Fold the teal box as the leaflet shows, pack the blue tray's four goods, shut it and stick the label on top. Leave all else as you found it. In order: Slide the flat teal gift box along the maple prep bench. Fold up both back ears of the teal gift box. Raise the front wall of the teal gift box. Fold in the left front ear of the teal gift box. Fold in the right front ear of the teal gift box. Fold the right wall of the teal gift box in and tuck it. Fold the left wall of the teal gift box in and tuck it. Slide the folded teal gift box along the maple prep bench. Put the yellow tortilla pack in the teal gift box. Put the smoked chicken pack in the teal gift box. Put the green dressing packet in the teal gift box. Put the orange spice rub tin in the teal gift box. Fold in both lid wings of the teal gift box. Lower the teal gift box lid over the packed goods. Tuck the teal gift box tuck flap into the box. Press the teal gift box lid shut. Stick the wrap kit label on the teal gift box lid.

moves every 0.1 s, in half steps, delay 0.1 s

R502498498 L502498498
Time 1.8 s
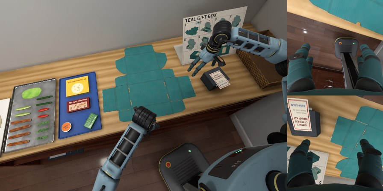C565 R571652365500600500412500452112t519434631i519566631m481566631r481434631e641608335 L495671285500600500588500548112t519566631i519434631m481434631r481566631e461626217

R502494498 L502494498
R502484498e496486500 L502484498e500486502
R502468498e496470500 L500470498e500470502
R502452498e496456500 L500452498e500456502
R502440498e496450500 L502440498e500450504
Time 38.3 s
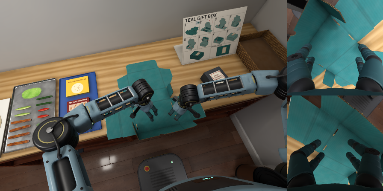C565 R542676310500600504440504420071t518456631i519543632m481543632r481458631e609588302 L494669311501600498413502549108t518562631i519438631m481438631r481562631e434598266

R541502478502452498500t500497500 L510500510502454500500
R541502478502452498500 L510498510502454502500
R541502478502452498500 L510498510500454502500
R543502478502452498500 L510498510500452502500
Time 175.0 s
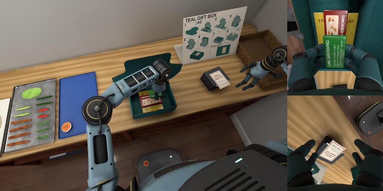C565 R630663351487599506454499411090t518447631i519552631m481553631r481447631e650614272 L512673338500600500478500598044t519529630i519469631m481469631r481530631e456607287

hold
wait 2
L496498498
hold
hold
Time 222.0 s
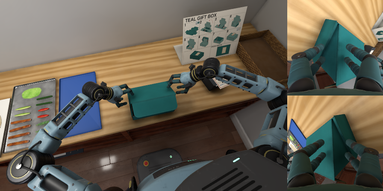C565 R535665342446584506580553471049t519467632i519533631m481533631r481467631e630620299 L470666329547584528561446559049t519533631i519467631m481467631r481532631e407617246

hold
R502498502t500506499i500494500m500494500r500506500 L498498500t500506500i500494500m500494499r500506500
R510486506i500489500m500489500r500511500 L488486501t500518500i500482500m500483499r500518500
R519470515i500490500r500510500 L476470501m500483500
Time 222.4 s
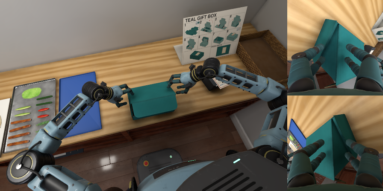C565 R535665343446584505580553471045t519470631i519531631m481531631r481469631e630620299 L470666329547584527561447559054t519535631i519465631m481465631r481535631e407617246

R524460533502494500500t500505500i500495500m500495500r500505500e494482506 L474452503496494502500r500513500
R521458555504488500500i500497500m500496500r500503500 L480440501492488504500
R504474578506478498500t500504500m500498500 L504440496484478509500
R482492595510468498500t500502500i500495499m500495499r500505499 L526446491480472511500
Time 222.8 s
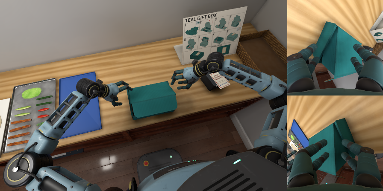C565 R539659349446584504581553475031t519476631i519523631m481523631r481477631e628618301 L466658329545585527559449563084t519550631i519450631m481450631r481550631e407614246

R458514594512462497500t500506499i500488497m500488497r500512497 L543450486477466513500
R440528581514458497500t500502500i500497499m500496499r500504499 L549450484475464513500
R421544556514458497500t500500501i500503501m500503501r500497501 L551448482475464513500
R407556532516458497500t500498501 L551448482475464513500
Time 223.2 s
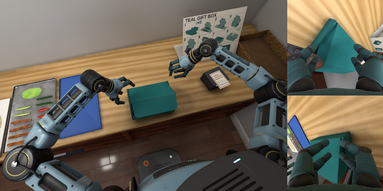C565 R532661365447585497585553497020t519480630i519516629m481516630r481484630e611620311 L472649328534591523548463579085t519551631i519450631m481450631r481550631e411607253

R399566517516458497500m500505501 L549450482475464513500
R396570511516460497500 L551452482475464513500
R408572506512466497500 L551454484475464513500
R424574502510476498500 L551460486475464513500
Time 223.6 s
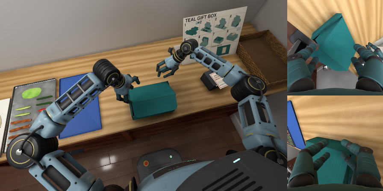C565 R515672368450586490583551522027t519478631i519522631m481522631r481478631e591624316 L480641325522596515532479592085t519551631i519449631m481450631r481550631e418600262

R444572497506486498500 L555478487474464511500
R462568492 L558498489474464511500
R476556491 L562522495474464511500
R484544493 L562540499475464513500e571494553
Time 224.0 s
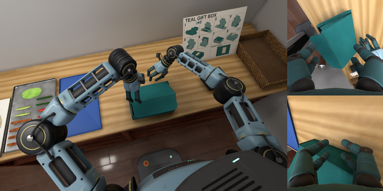C565 R506684368452587488581550530028t519478631i519522631m481522631r481478631e580629315 L489638323513599503512495599085t519551631i519449631m481449631r481550631e428596270

R492526496 L562552501475466513500e572500551
R496512496 L558556501478468511500
L550550500480472509500
L542544500484476509500
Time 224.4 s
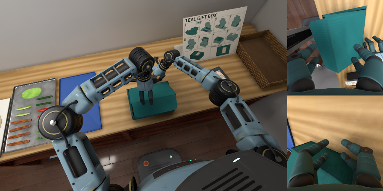C565 R504689368452587489582549530028t519478631i519522631m481522631r481478631e578630314 L499647323507599490492510599085t519551631i519449631m481450631r481550631e440596278

R500498496 L532532499488480507500
L524524499492486504500
L514514497496492502500
L506506498
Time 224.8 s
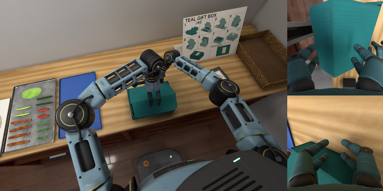C565 R504689368452587489582549530028t519478631i519522631m481522631r481478631e578630314 L505652323504599484480517597085t519551631i519449631m481450631r481550631e445598281

hold
hold
R502498490 L502518494502500500500
R503498484 L502536492504500500500
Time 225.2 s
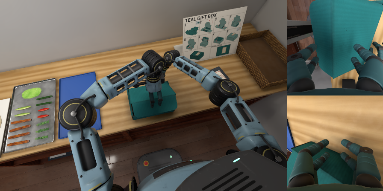C565 R504689368452587489582549530028t519478631i519522631m481522631r481478631e579630314 L505653323504599484479517596085t519551631i519449631m481449631r481550631e445598282

R505500480 L502546492506500502500
R505500480 L502544494508500502500
L500536500514500503500
R504498490 L496532508518500503500
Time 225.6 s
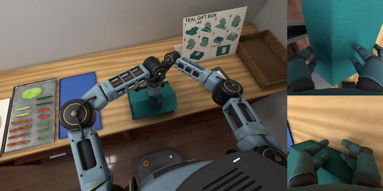C565 R505689365452587489582549530028t519478631i519522631m481522631r481478631e583631315 L506662323502599489479511597085t519551631i519449631m481449631r481550631e444601282

L495528518518500503500
L493526524514500503500
L493526524510500502500
L495526522508500502500i500502501m500502500
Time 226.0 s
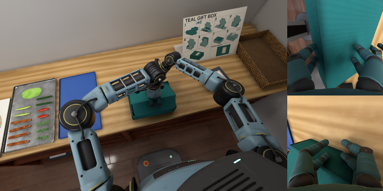C565 R505689365452587489582549530028t519478631i519522631m481522631r481478631e583631315 L505666326501600496479504598087t519551631i519447631m481447631r481550631e444602282

L497526512512500501500i500503501m500503500
L498526502516500503500i500504501m500504500
L500524494522500505500i500505501m500505500
L502524490524500505500i500506501
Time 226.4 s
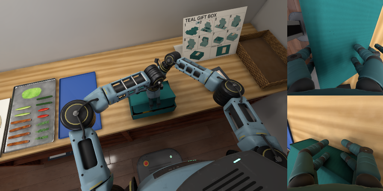C565 R505689365452587489582549530028t519478631i519522631m481522631r481478631e583631315 L504670328499600506479494598087t519551631i519447631m481447630r481550631e443602282

L501522488524500505500m500506501
L503522484524500505500i500506501
L505516470524500505500
R500498498 L508508456524500505500i500505500m500505501
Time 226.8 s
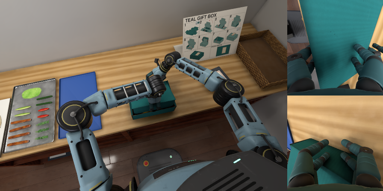C565 R505689365452587489582549530028t519478631i519522631m481522631r481478631e583631315 L505674326496598518479482596086t519551631i519449631m481450631r481551631e441601280

L508502460516500503500
Li500502500m500501500
Lt499497501i500498500m500498500r500498501
Li500497500m500497500r500497501
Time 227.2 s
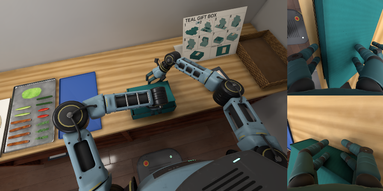C565 R505689365452587489582549530028t519478631i519522631m481522631r481478631e583631315 L506674321495597526480474594086t518553631i519451631m481451631r481553631e441599280

Lt499496501r500496501
hold
L502504492500500500500t500497501i500501500m500501500
L502510490504500500500t500494500i500507500m500507500r500491501
L503516486506500502500t500493500i500510500m500510500r500489501
L503518486508500502500e504498502
